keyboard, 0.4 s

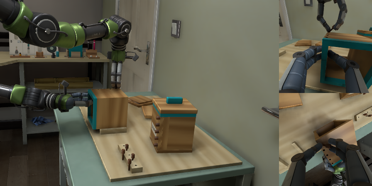R -75 318 1195, -1 96 -27, -2 -27 -96, 15, tips 0 -17 146, 12 16 147, -12 16 147. L -167 383 1172, 90 0 44, 44 1 -90, 5, tips 0 11 143, 12 -11 145, -12 -11 145. Base. Camera 1296, 2 28 96, 100 -6 0

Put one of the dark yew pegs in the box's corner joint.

R> k2 thumb 0 0 -1 L> x5
